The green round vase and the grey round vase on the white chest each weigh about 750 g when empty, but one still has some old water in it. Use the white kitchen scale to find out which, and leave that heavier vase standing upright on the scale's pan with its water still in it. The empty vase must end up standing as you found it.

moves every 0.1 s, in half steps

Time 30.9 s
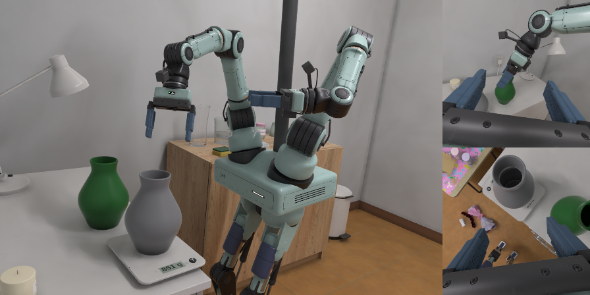C515 R473565482496592462401500510094e510499570 L524534489400503503503499600094e609492544

hold
hold
hold
hold
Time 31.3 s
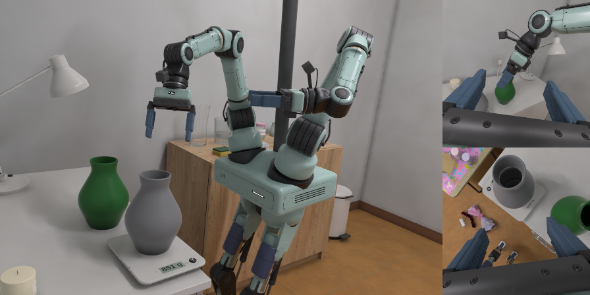C515 R473565482496592462401500510094e510499570 L524534489400503503503499600094e609492544

done
